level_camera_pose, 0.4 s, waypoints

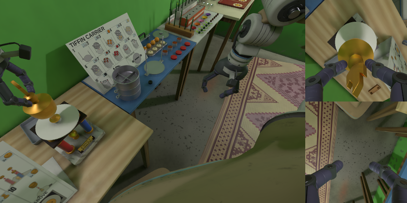R 234 402 337, -9 100 2, -91 -9 40, 45, tips 0 -31 146, 0 31 147. L -341 298 235, 0 100 0, 32 0 -95, 30, tips 0 23 146, 0 -23 146. Base. Camera 623, 0 81 59, 100 0 0
R558600334491600502409491540045t500500500i500500500 L415574309500600500532500405030t500500500i500500500 B500500500

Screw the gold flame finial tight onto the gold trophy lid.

L415574309500600499531500405011t500489497i500513497
